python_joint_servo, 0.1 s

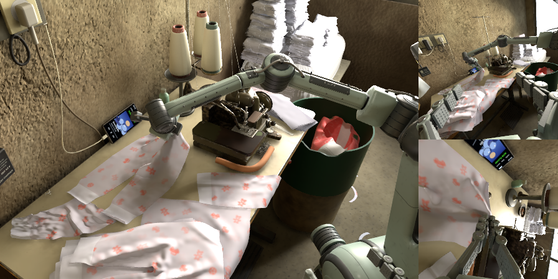R joints 106 33 -117 54 -105 105 51, 661 -475 860, -17 -65 -74, -56 -56 61, 2. L joints 31 42 2 116 -58 74 -39, 468 128 1018, 11 -99 -7, -99 -10 -6, 116. Torso joints 238. Camera 752 368 1536, -19 -74 -65, -97 24 1
right.servo_j([1.847, 0.579, -2.039, 0.934, -1.840, 1.836, 0.896])
right.gripper.move(0.002)
left.servo_j([0.534, 0.735, 0.041, 2.030, -1.011, 1.290, -0.678])
left.gripper.move(0.116)
torso.move(0.238)

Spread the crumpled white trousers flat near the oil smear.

right.servo_j([1.853, 0.598, -2.037, 0.968, -1.844, 1.830, 0.925])
right.gripper.move(0.000)
